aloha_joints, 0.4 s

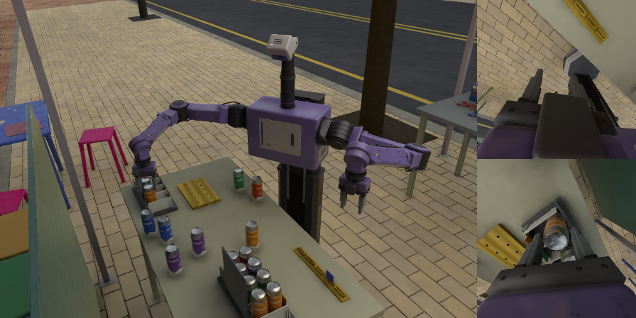R joints 103 77 73 92 60 103 -53, 493 -471 133, 1 0 -100, 57 -82 1, 54. L joints 146 100 52 129 -30 -142 84, 350 390 227, 0 0 -100, -6 -100 0, 53. Torso joints 738. Base. Camera 1459 656 1057, -73 -48 -49, -52 85 -6
[2.557, 1.746, 0.916, 2.248, -0.520, -2.471, 1.472, 0.56, 1.804, 1.351, 1.268, 1.605, 1.056, 1.795, -0.919, 0.58, 0.738, 0.000, 0.000, 0.000]

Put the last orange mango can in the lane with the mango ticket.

[2.557, 1.745, 0.915, 2.248, -0.520, -2.470, 1.472, 0.56, 1.877, 1.345, 1.280, 1.634, 1.023, 1.904, -0.928, 0.77, 0.738, 0.000, 0.000, 0.000]
